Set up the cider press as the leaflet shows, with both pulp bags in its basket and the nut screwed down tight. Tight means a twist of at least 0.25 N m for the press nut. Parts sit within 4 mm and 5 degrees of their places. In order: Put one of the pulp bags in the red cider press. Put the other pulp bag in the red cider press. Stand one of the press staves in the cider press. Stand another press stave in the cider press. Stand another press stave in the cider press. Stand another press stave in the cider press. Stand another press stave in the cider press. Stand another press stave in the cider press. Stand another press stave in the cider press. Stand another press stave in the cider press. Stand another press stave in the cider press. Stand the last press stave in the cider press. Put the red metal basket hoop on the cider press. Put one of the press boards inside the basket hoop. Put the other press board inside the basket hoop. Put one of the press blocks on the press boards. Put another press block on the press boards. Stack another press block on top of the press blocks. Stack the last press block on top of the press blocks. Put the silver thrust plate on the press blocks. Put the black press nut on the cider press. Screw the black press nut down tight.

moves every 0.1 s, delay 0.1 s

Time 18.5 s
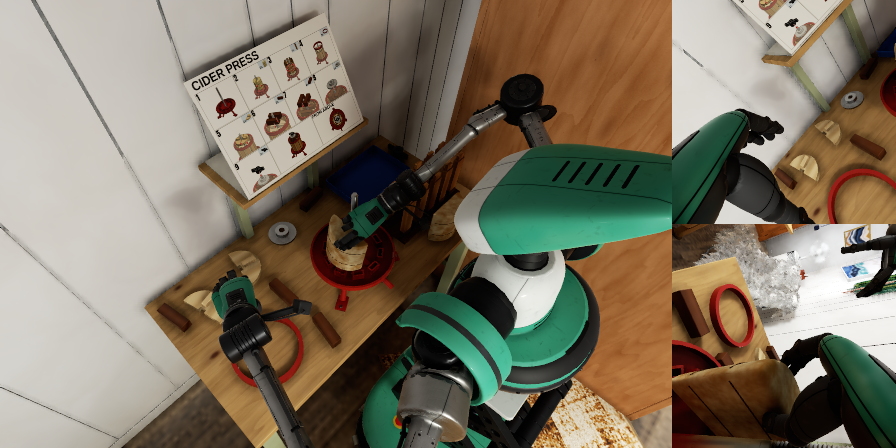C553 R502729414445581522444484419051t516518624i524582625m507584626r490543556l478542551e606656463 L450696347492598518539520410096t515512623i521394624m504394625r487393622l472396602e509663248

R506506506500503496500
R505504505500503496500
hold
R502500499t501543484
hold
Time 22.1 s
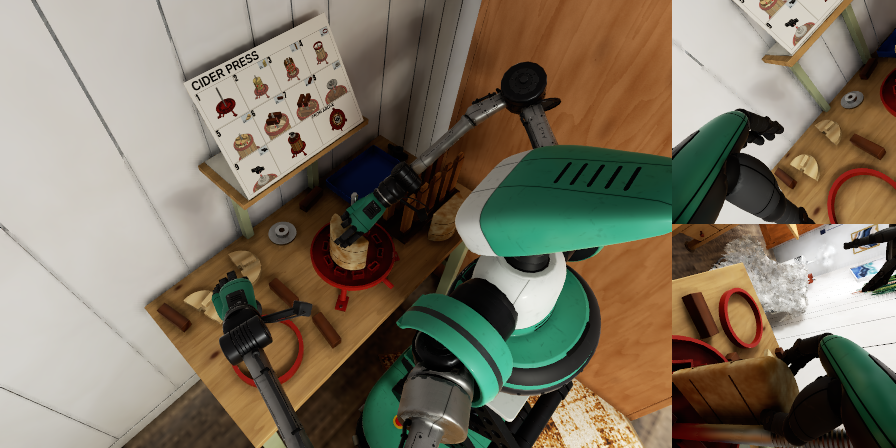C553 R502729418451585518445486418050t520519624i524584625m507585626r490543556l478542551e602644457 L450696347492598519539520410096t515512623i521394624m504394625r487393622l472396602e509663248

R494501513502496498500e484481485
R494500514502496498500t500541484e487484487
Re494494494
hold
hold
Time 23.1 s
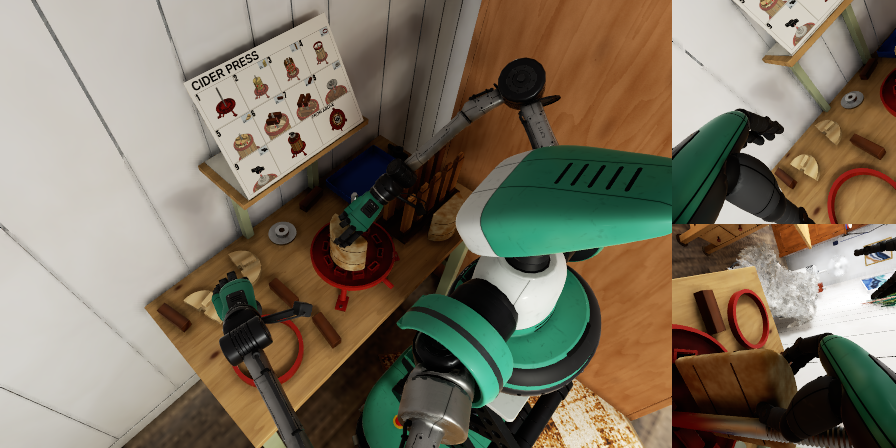C553 R501730419450585519453492412049t528523624i524588625m507586626r490543556l478542551e597637453 L450696346492598519539520410096t515512623i521394624m504394625r487393622l472396602e509662248

R498508512500499500500e496505501
R497508512
R500498503500500500500
L499501503
hold
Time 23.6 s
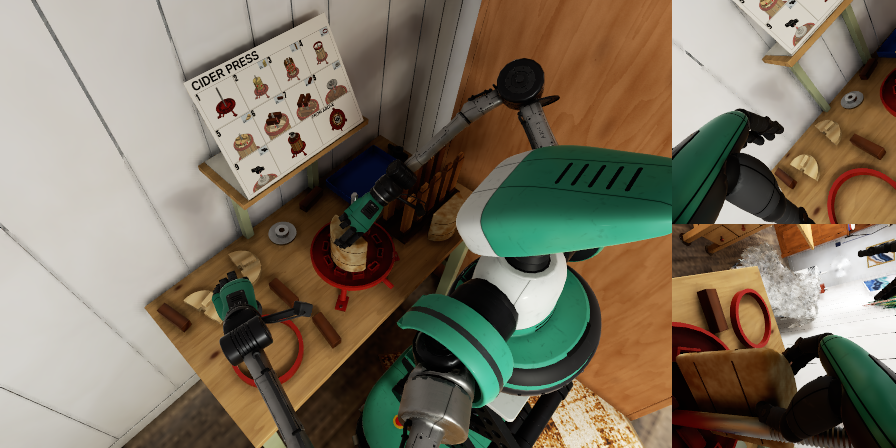C553 R501730419451585519452492413049t528523624i524588625m506586626r490543556l478542551e597638453 L450697347492598519539520410096t515512623i521394624m504394625r487393622l472396602e509663248

Rt493537485
hold
hold
R500496504
R500493504
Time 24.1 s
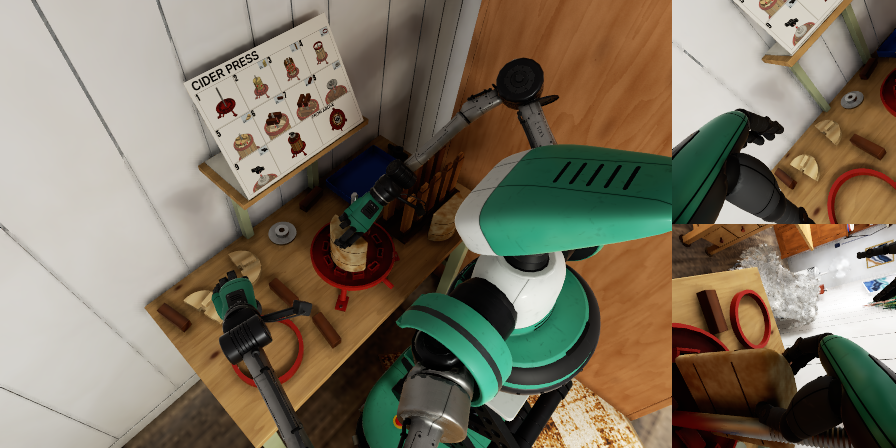C553 R501730419451585519452492412049t528523624i524588625m506586626r490543556l478542551e597638453 L450697347492598519539520410096t515512623i521394624m504394625r487393622l472396602e509663248

hold
hold
hold
hold
R500496508501499503500
R501495512502499504500
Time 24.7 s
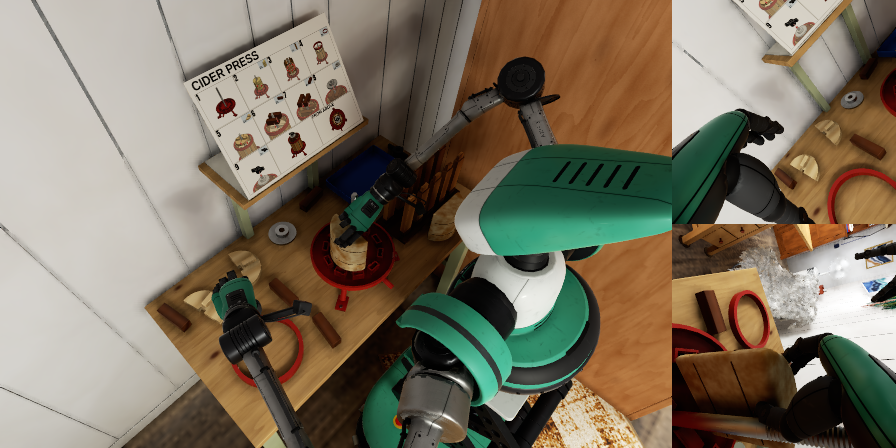C553 R501729419450584518453491412049t529523624i524588625m506586626r490543556l478542551e598638453 L450697347492598519540520410096t515512623i521394624m504394625r487393622l472396602e509663248

R501496513502499504500
hold
hold
hold
R501497513505499501500
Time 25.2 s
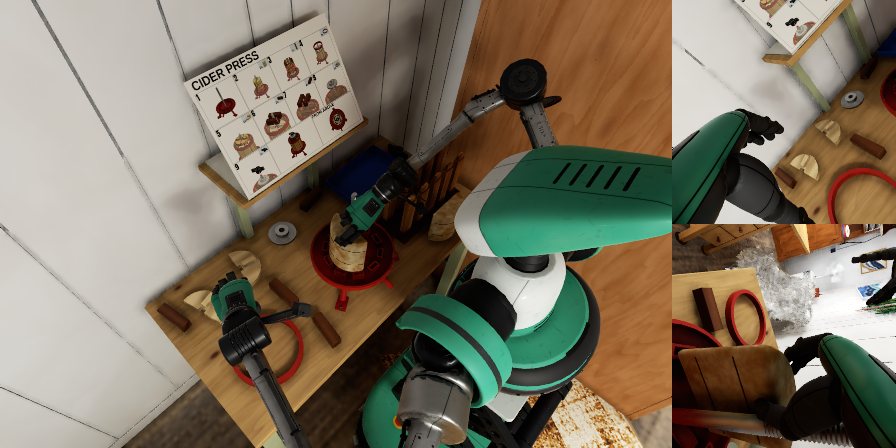C553 R501729420447582518454490412048t532525623i524589625m506586626r490543556l478542551e600640455 L449697347492598519540520410096t515512623i521394624m504394625r487393622l472396602e509663248

R502497516509498501500
hold
R502498514
R502498513502500501500
hold
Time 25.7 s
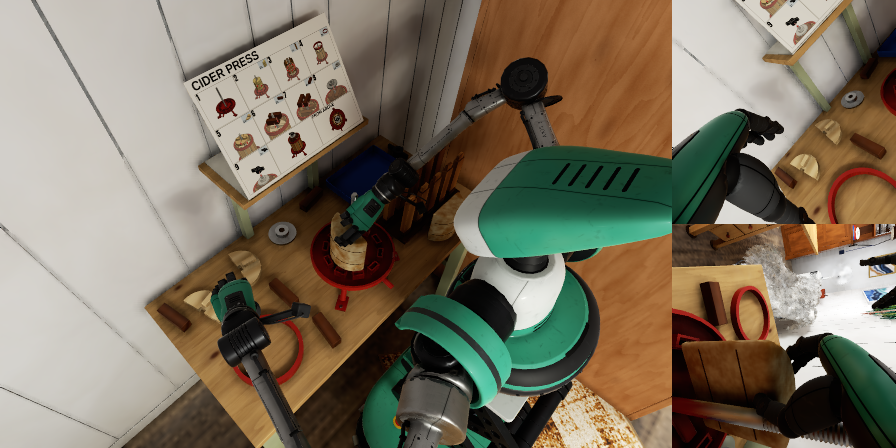C553 R502729421445581522456495410047t534529622i523593624m506589626r490543556l478542551e600639455 L449697346492598519540520410096t515512623i521394624m504394625r487393622l472396602e509663248

hold
R502498514
R502498515504500501500
R502498518506500501500
R502499519507500502500
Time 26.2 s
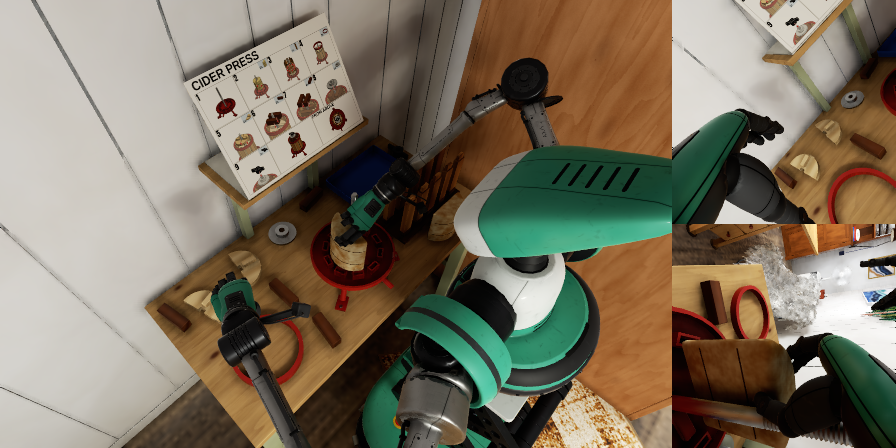C553 R502729421444580524457497410046t535531621i523594624m506590626r490543556l478542551e601639455 L449697346492598519540520410096t515512623i521394624m504394625r487393622l472396602e509663248

R502500519t486528488m500472493
R502499502498500500500
hold
hold
Rt488531487i499470497m500476494
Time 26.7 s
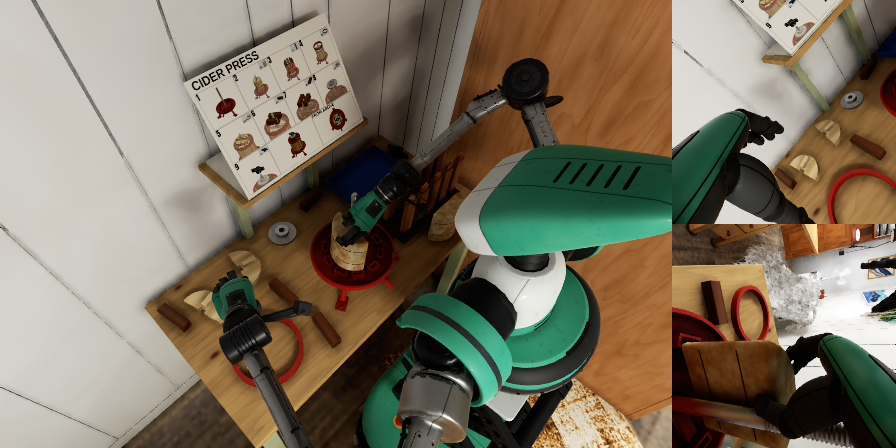C553 R502729421444580523457496410047t534528622i523592625m505588626r490543556l478542551e601640455 L450697348492598518539520410096t515512623i521394624m504394625r487393622l472396602e509663248

hold
hold
R500495506
R500493506
R500493506
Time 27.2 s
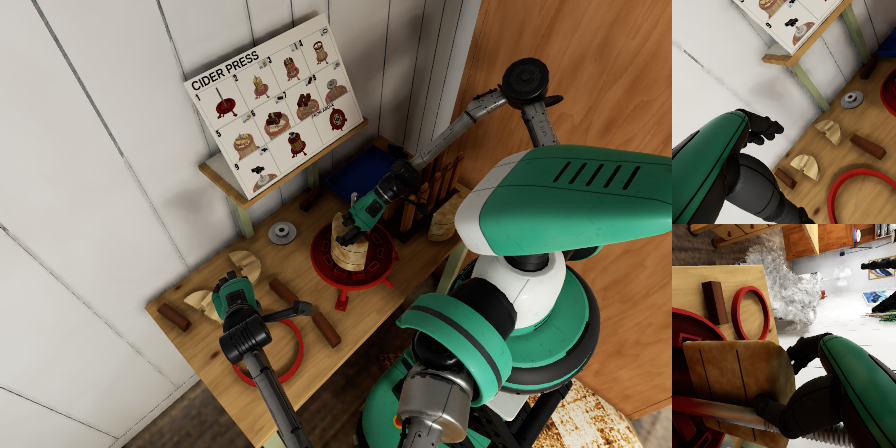C553 R502728421444580523457496410047t534528622i522592625m505588626r490543556l478542551e601639455 L450697347492598519539520410096t515512623i521394624m504394625r487393622l472396602e509663248

hold
Ri500468497m501475493
hold
R499495506502500501500
R498496509505500502500
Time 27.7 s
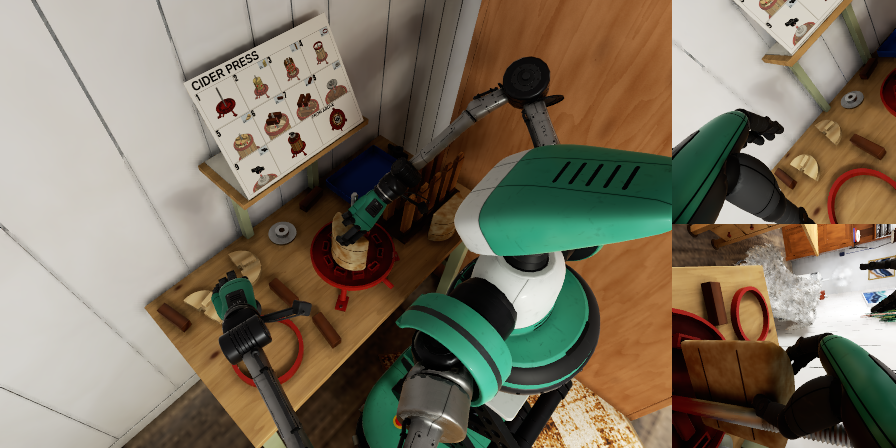C553 R502728421444580523457496410047t535527622i523591625m505587626r490543556l478542551e601639455 L450697347492598519540520410096t515512623i521394624m504394625r487393622l472396602e509663248

R498497512507500503500
R498497513506500503500
R498497512504500502500
hold
hold
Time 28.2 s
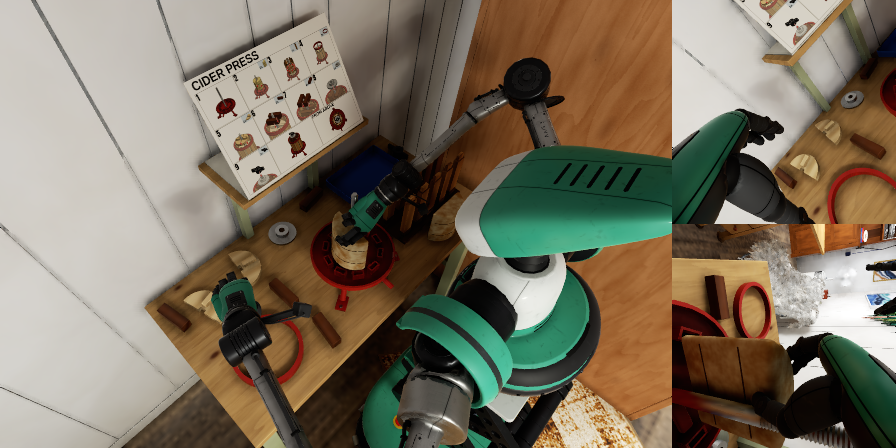C553 R502728421443577527458501409046t537529621i523592625m505588626r490543556l478542551e602639455 L450697346492598519540520410096t515512623i521394624m504394625r487393622l472396602e510663248

R499498516503502503500
R499498520505503504500
R499498521505503503500
hold
R498498518
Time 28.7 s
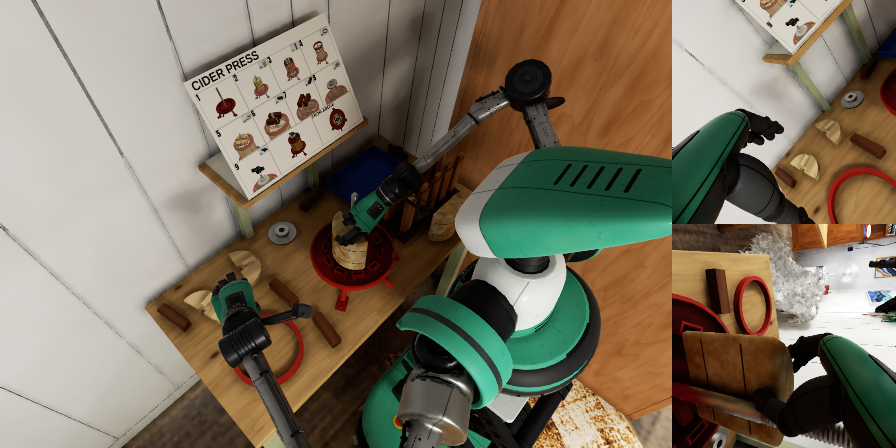C553 R502728422442575531455503411046t537532620i523595624m506591626r490543556l478542551e603641457 L449697346492598519540520410096t515512623i521394624m504394625r487393622l472396602e510663248

hold
hold
R499498520502501503500
R499499522502502504500
R500499524503503504500
R500500526503503504500
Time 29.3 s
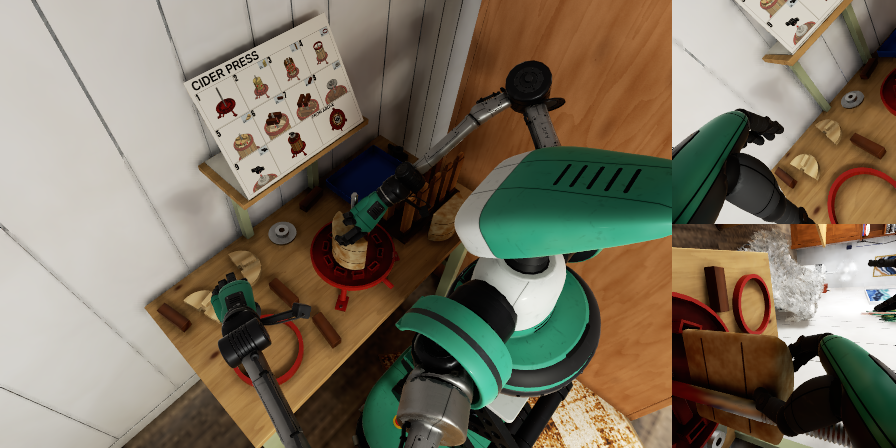C553 R502728422441574532454502411046t537534620i523598624m506593626r490543556l478542551e605644458 L450697346492598519540520410096t515512623i521394624m504394625r487393622l472396602e509663248

R501499504499500500500t484524490m500469493
hold
hold
R501498509
hold
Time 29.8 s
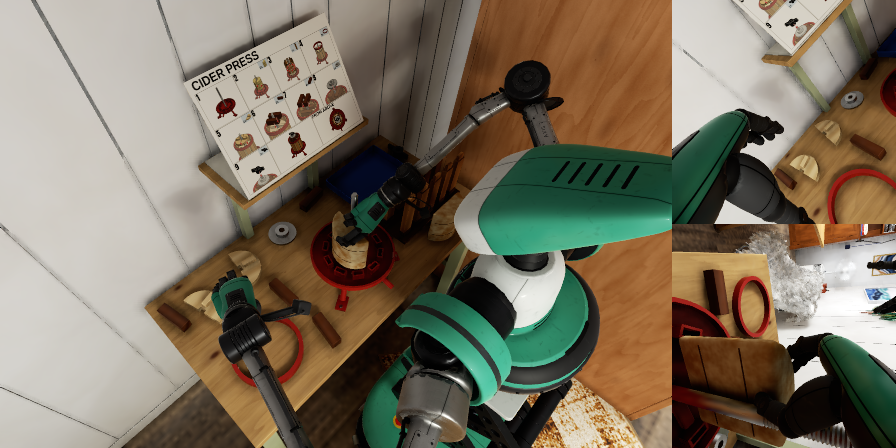C553 R503728421442575531454501411047t534530622i524594624m506590626r490543556l478542551e604644458 L449697347492598519539520410096t515512623i521394624m504394625r487393622l472396602e509663248

hold
R500495510
R500492509
hold
hold
